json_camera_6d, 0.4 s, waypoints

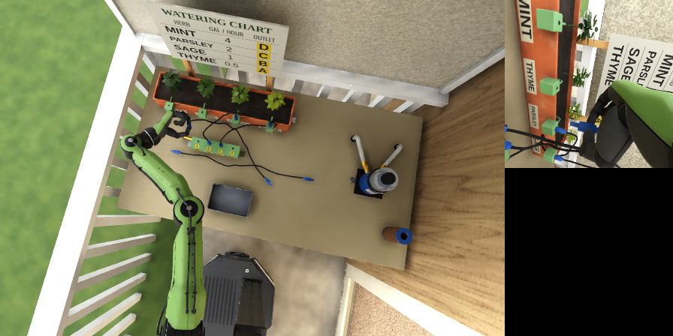R -220 -155 1059, 90 8 43, 1 -99 15, 2, tips 17 34 107, 19 56 108, 6 45 63, -10 44 55. Base. Camera 1234, -1 -16 -99
{"arm": {"position": [-0.220, -0.155, 1.059], "rotation": [-0.432, 0.130, 0.892, 0.012, -0.989, 0.150], "gripper": 0.002, "thumb": [0.017, 0.034, 0.107], "index": [0.019, 0.056, 0.108], "middle": [0.006, 0.045, 0.063], "ring": [-0.010, 0.044, 0.055]}, "base": [0.000, 0.000, 0.000]}

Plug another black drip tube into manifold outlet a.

{"arm": {"position": [-0.217, -0.129, 1.138], "rotation": [-0.421, 0.157, 0.893, -0.028, -0.987, 0.161], "gripper": 0.000, "thumb": [0.018, 0.043, 0.102], "index": [0.020, 0.047, 0.103], "middle": [0.006, 0.045, 0.063], "ring": [-0.010, 0.043, 0.056]}, "base": [0.000, 0.000, 0.000]}
